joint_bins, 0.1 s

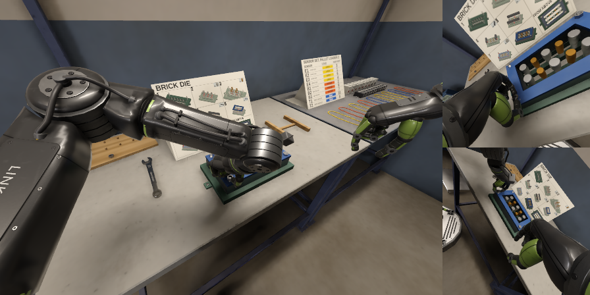R joints 100 77 -67 97 119 -92 -32, 400 -357 201, 0 0 -100, 50 87 0, 19, tips 15 23 124, 15 71 126, 7 43 74, -10 40 66, -21 40 60. L joints 114 2 -103 104 83 -99 133, 417 -27 71, 1 1 -100, -83 -56 -2, 5, tips 17 -32 106, 18 -60 108, 7 -45 63, -10 -43 56, -22 -42 51. Torso joints 309. Base. Camera 107 -3 440, 78 0 -62, 0 -100 0

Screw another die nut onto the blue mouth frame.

128 128 128 128 128 128 128 51 128 128 128 128 128 128 128 128 128 128 128 128 128 128 128 128 142 128 142 113 151 93 0 128 128 128 128 128 128 128 128 128 128 128 128 128 128 128 128 128 128 128
